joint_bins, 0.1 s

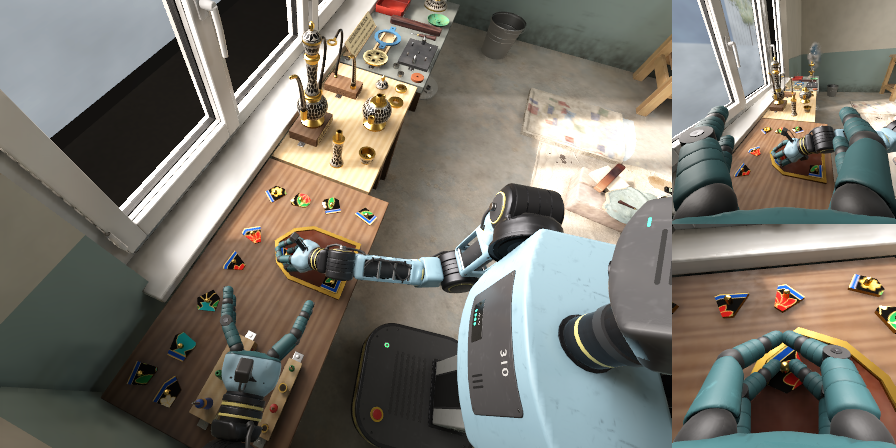R joints -3 -1 -15 106 -31 -59 127, 546 -205 38, 76 -25 -60, -31 -95 0, 0, tips 19 -8 130, 19 6 130, -19 13 132, -19 -11 132. L joints 26 12 -7 109 -88 78 -140, 475 21 339, 10 -99 -7, -99 -9 -8, 112, tips 19 66 131, 19 -66 131, -19 -66 131, -19 66 131. Torso joints 613. Base. Camera 362 142 869, 7 -49 -87, -97 -23 6

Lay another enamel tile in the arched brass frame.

128 128 128 128 128 128 128 21 128 123 128 128 134 128 128 133 128 128 122 128 128 128 128 128 128 128 128 255 128 128 128 128 128 128 128 128 128 128 128 128 128 128 128 128
